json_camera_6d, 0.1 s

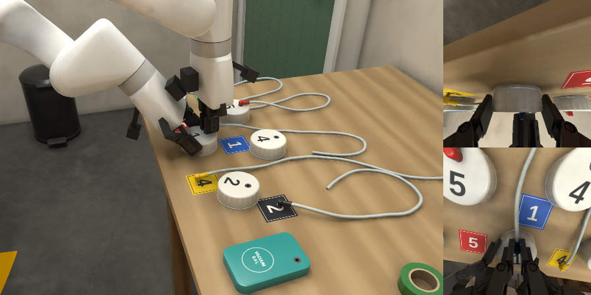R -25 -56 866, -3 82 57, 51 50 -70, 10. L -57 -27 872, 64 65 41, 5 -57 82, 74. Camera 503, 2 -82 -57
{"right": {"position": [-0.025, -0.056, 0.866], "rotation": [0.861, -0.270, 0.431, 0.508, 0.502, -0.701], "gripper": 0.010}, "left": {"position": [-0.057, -0.027, 0.872], "rotation": [-0.770, 0.504, 0.391, 0.048, -0.566, 0.823], "gripper": 0.074}}

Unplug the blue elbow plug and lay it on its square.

{"right": {"position": [-0.022, -0.068, 0.861], "rotation": [0.863, -0.282, 0.420, 0.506, 0.496, -0.706], "gripper": 0.000}, "left": {"position": [-0.061, -0.017, 0.880], "rotation": [-0.786, 0.484, 0.384, 0.049, -0.571, 0.819], "gripper": 0.061}}
